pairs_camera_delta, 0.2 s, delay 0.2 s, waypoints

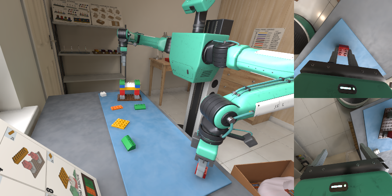R -188 -279 1119, -7 91 42, 24 42 -87, 110. L 172 222 448, -6 91 41, -50 33 -80, 30. Base. Camera 401, 6 -91 -40

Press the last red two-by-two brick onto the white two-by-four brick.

R: position x=+0 y=+0 z=+1 rotation rx=-0.2 ry=-0.1 rz=+0.0 | L: position x=+0 y=-28 z=-9 rotation rx=+0.0 ry=+0.1 rz=-0.1 grip=-12 | base forward=+1 left=+0 turn_left=-0.1
